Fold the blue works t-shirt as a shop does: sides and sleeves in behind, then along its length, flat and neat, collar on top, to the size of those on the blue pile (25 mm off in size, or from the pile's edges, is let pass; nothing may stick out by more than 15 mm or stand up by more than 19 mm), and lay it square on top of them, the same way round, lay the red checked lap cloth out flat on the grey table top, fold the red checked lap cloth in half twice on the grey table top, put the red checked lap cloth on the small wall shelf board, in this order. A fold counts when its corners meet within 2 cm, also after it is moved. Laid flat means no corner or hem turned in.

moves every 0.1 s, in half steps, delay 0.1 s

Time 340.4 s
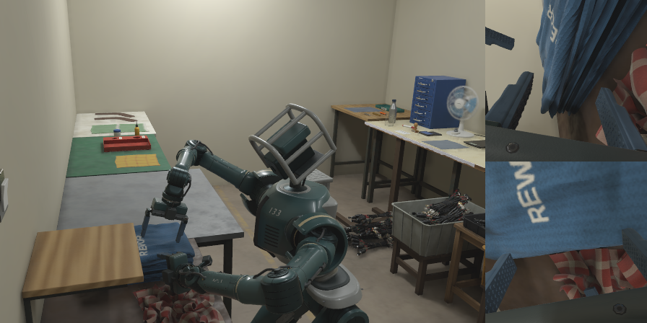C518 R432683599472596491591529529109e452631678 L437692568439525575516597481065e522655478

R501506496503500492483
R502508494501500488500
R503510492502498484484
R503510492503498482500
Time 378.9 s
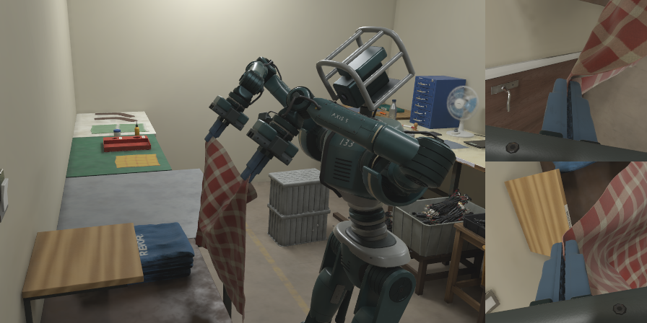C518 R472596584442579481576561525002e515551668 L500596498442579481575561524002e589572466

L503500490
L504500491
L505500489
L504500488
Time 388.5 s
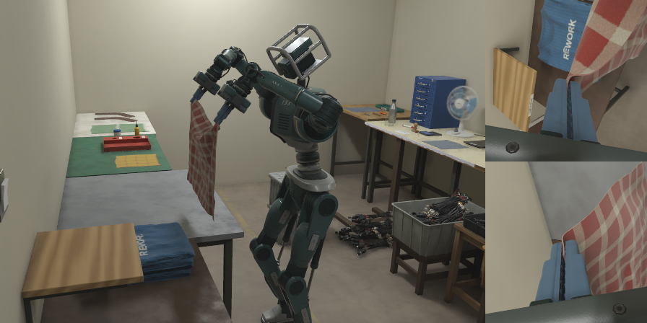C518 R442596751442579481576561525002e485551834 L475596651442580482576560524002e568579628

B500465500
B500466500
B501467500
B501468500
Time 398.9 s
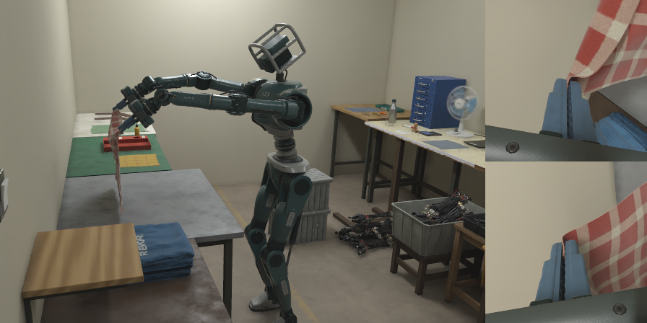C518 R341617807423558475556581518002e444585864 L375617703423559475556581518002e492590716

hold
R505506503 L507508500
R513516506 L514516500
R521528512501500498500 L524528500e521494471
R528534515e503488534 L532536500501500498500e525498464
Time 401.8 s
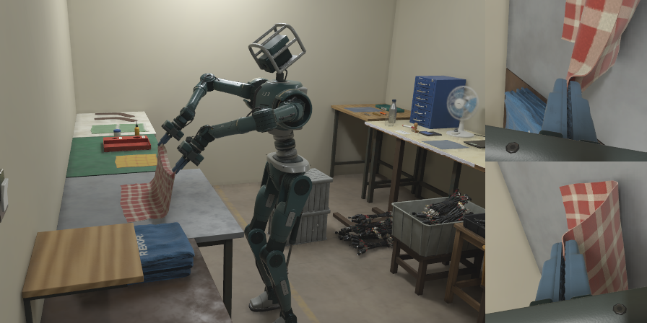C518 R393666825436574479571567523002e450592899 L428666718436574479571567523002e520600690

R536538511502500494500 L536538511502500494500
R539538511502500494500 L536538511
R538538512502500494500 L538538512502500494500
R537538514503500495500e506528516 L538538512502500494500
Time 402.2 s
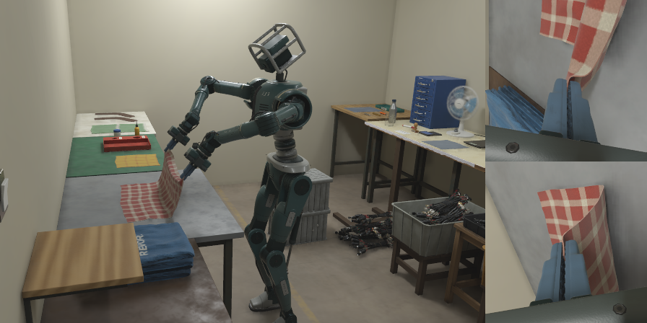C518 R401674827440577480574563524002e450596901 L436675721439577480573564524002e523603689

R538540512502500494500 L538538512502500494500e507510497
R536538511502500494500 L536538511502500494500e507510497
R536536511502500494500 L536536511502500494500e507510497
R538538512502500494500 L538540512502500494500
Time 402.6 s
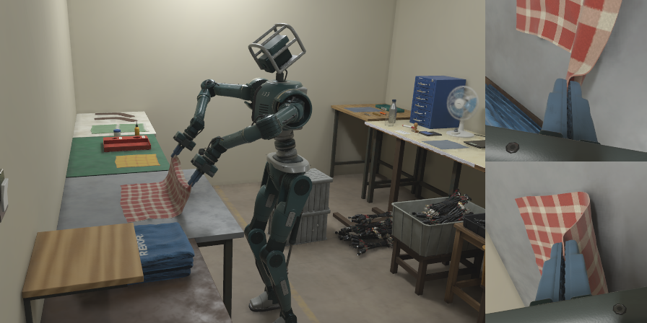C518 R409683830443580482576560525002e451601904 L444683724443580481576560525002e524606688

R538540512 L538538512502500494500
R537538514501500496500 L536538511502500494500
R538538512502500494500 L536538511
R538538512502500494500e507530507 L536538511501500496500
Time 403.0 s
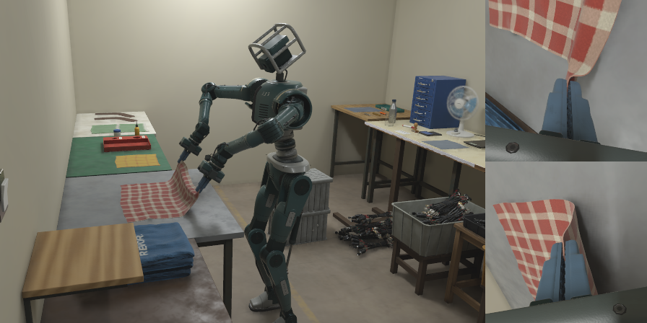C518 R417691833446582482578557525002e452605905 L452691726446582482578557525002e526610688

R536538511502500494500e511536513 L538538512502500494500
R538538512502500494500 L538536512502500494500
R538538512502500494500 L538536512502500494500
R538536512502500494500 L539538511502500494500
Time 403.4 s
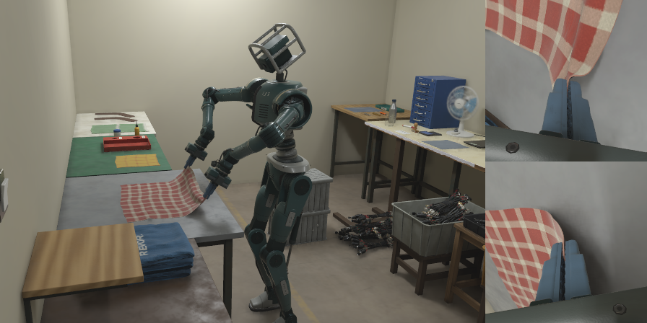C518 R426699835449585484581553526002e454612907 L460699729449585483580553526002e527614688

R540536513502500494500 L538538512502500494500
R540536513502500494500 L540536513502500494500
R538536512502500494500 L540534513503500495500e503514502
R536534511502500494500 L536534511503500495500
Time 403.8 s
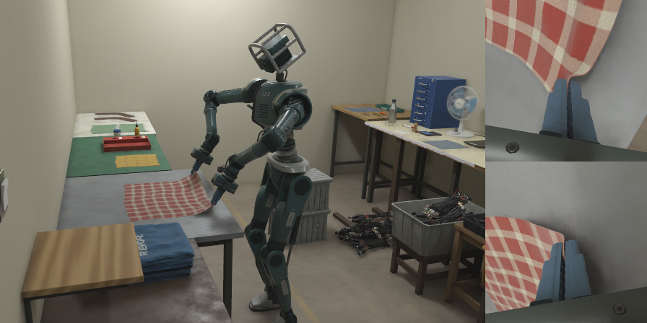C518 R434707838453587485583549527002e455617908 L469707732453587484583550527002e529619688

R530528509502500494500 L530528509502500494500
R523520506 L520520507
L509510504
hold
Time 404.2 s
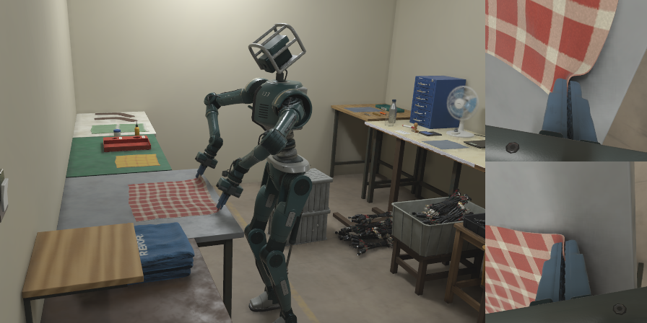C518 R440713840456589486584547527002e456621908 L474713733455588485584547527002e529622688

R500500500
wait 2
R502502501 L502502501501500498500
R503506502501500498500 L504504501
R507510505 L507508500502500497500
R509512504502500497500 L509510501501500496500
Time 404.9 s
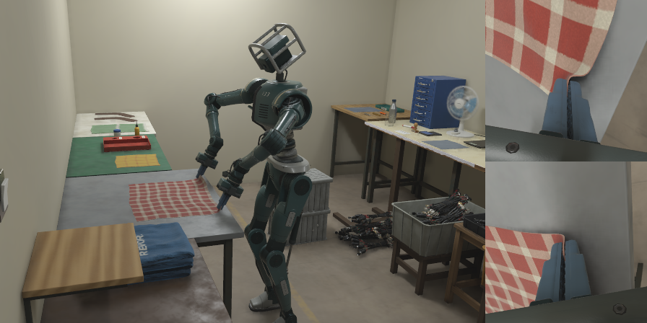C518 R440714840456589486585546527002e456621908 L475714734456589486584546528002e530622688

R507510505 L507510500
R503506502 L506508502500500497500
hold
L503502500501500498500
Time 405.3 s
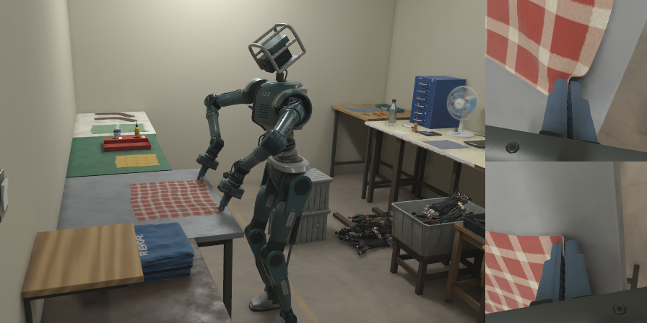C518 R442715841457589487585545528002e456622908 L476715734458589486585545527002e529622689

R500500500
hold
R500500500500500500510 L500502500500500500510
R498500499500500497506 L498502499500498500506
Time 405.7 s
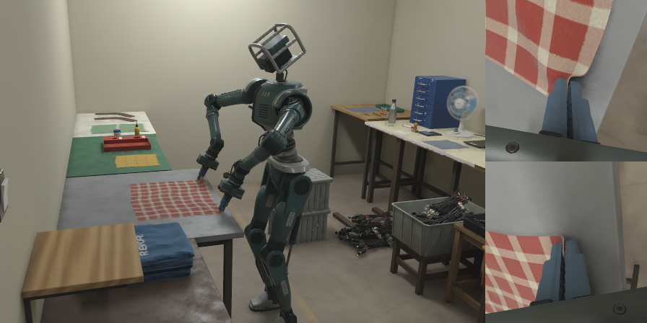C518 R442715841457589487585545528003e456622908 L476715734458590487585544527002e530622689

R498498499500500497506 L496500499500498500506
R498498499 L494496498501500498500
R494496498500500500510 L492496497501500498507
R494496498
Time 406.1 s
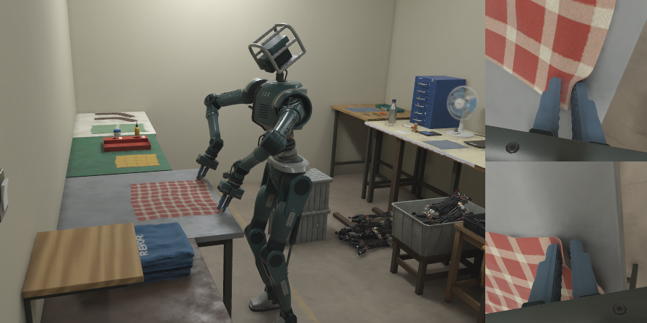C518 R441715841458590487586544528016e456621908 L476715734459590487585543528016e529622689

R497498498 L496498499
hold
hold
hold
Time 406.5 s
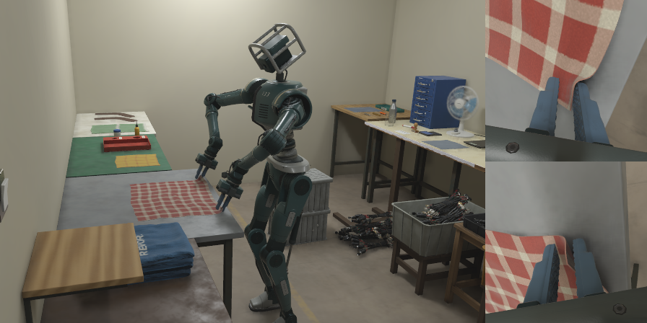C518 R440715840458590487586544528016e456621908 L475715733459590487585543529016e529622689

R500500500
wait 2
R504500501501498496506 L506500502501500496506
R510500503501498491510 L512500504500502493510
R519500508503500490500 L521500505501502491500
R525500510504500491500 L527500507503500490500
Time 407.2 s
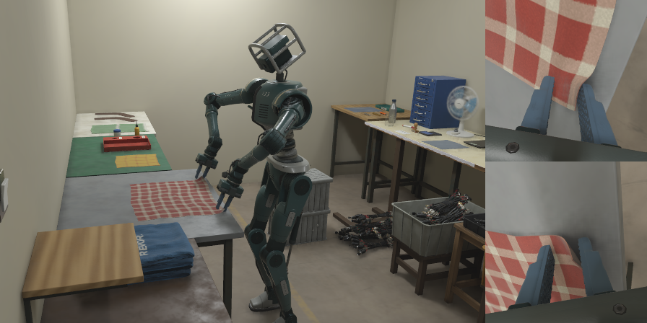C518 R443715841463592487588539529026e456620908 L477715734463592488588539528026e529621688

R526500509504500491500 L529500508503500490500
R527500510504500491500e507504510 L526502509503500490500
R527502510503500490500 L527502507504500491500
R526500509501500491505 L526500509503500492504
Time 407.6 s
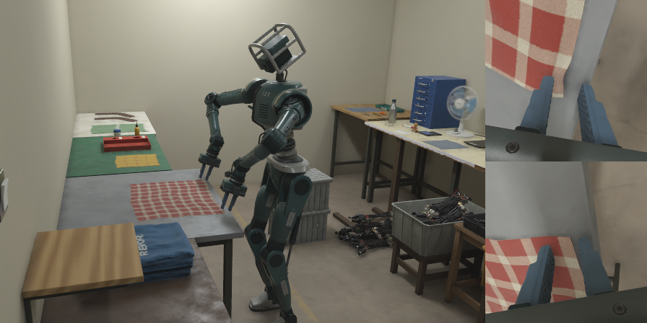C518 R449715843470595490590532530026e457620910 L483715736470595490590532529026e530620688

R517490504503500492500 L518492506502500494500
R508482503502500494503 L508482503502500494508e498482496
R502476501502500494500 L502476501502500494500
R500474500502500494503 L500474500502500494511
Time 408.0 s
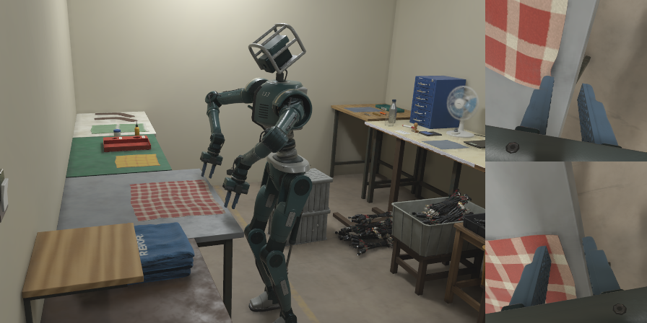C518 R451712844474596491591527530034e457619911 L486712737473596491591528529026e530618687

R498474499502500497500 L500474497501500496500
R498474499502500497503 L501474498501500496507
R498474499501500496500 L500474500501500496500
R500474500502500494504 L497474500502500494504
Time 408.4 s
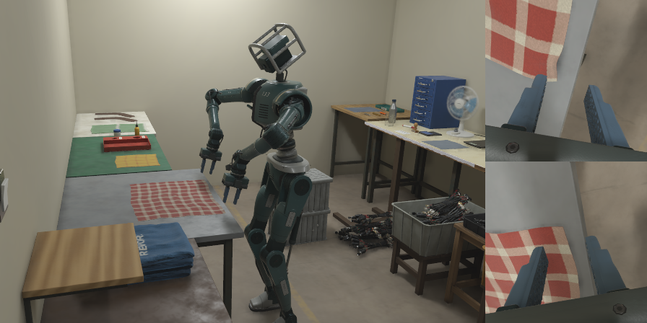C518 R451706844478597492592523531040e457614912 L486706737477597492592524530040e531614686

R500474500 L498474499502500494500
R500476500501500496500 L500476500501500496500
R500480500501500496500 L500480500
R497486500 L498486499501500498500
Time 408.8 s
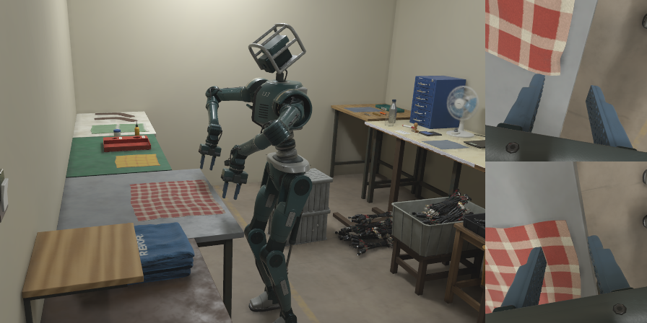C518 R451701844481598493593520531044e458612913 L486701737480598493593521530044e532611686

hold
R500498500
L500500500
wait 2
R490494503503496500500 L500492514501496498500
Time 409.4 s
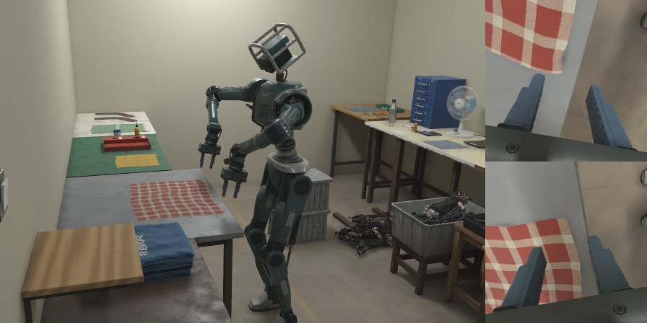C518 R451699844482598493593520531044e458611914 L486700737481598494593520530044e532610685

R479484505504492501500 L498484533501490498500
R465472507506486502500 L495472555501484498500e450500518
R456464510508480503500 L495466570504478498500e437498526
R450462511508476503500 L494462577504476498500
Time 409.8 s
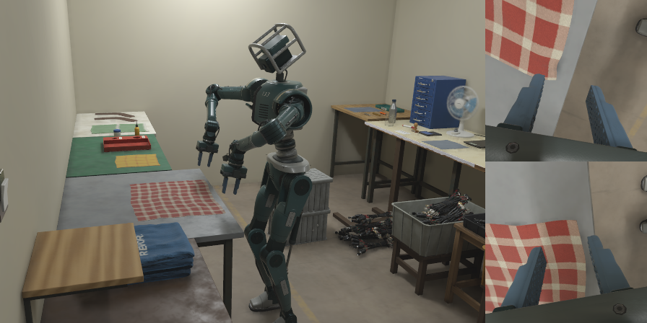C518 R445695845481598495590519539044e458606914 L485695746483598493590518538044e523610689

R450462511508476503500 L494460577504476498500
R450460511509478501500 L494460577506476499500
R450460511509478501500e500468497 L493460579506476499500
R451460510508476503500 L493462579504476498500
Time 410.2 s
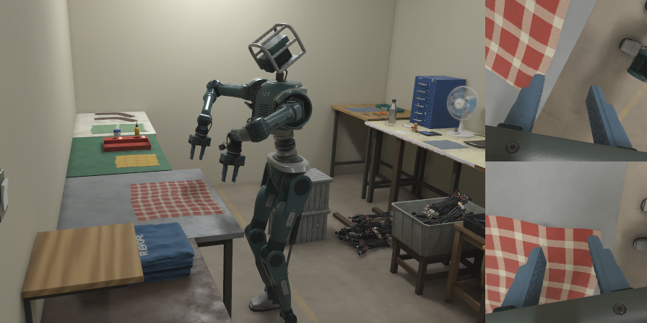C518 R436688847481598497583518553044e458602915 L484687760485599494583516553044e512611695

R453462511509476504500 L494462577505476496500e436496560
R450460511509478504500 L496462578507476497500e441492559
R450460511508478503500 L494460577506476499500
R450460511508476503500 L493460579504476498500
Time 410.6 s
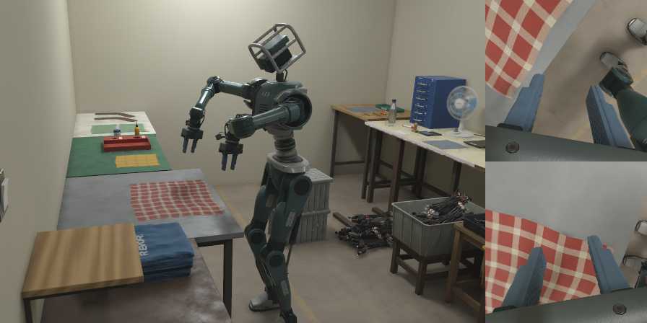C518 R425679849479598500572516568044e458596915 L482679778488599495572512568044e498610708

R450460511508476503500 L493462579504476498500
R451460510509478501500 L493462579506476499500
R451460510509478504500 L494462577506476499500
R451462510509476504500 L494462577504476498500
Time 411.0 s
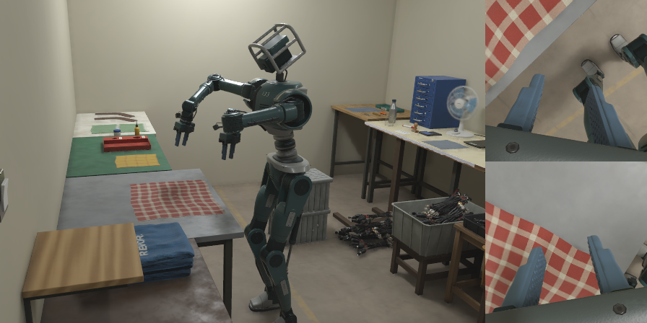C518 R415670852477597502558512580044e458593914 L481670795490599496559509580044e487610723

R450462511508476503500 L495460580504476498500
R450460511508478503500 L495460580506478499500e476482576
R453460511509478501500 L494462577506478499500
R451460510510478503500 L494462577507476497500
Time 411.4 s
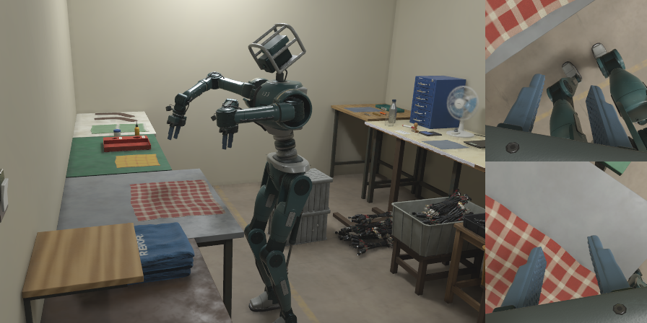C518 R402660854474597503541508591044e457589912 L479660814493600497542505591044e479606743

R451462510509478504500 L493462579505476496500
R451460510508476503500 L493460579504476498500
R453462511508478503500 L494462574506478499500
R463470508506482502500 L495470558504482501500
